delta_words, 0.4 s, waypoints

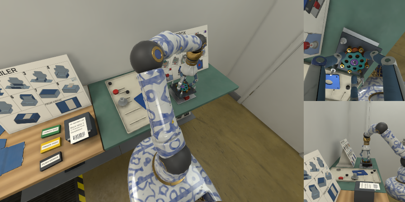R 201 526 533, -1 100 -1, 34 0 -94, 71, tips 0 -33 146, 30 18 147, -54 30 147. Base. Camera 612, 0 80 60, 100 0 0

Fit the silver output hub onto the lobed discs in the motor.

R up 28 tipaway 0 open 1t500499500i499499500m500500500
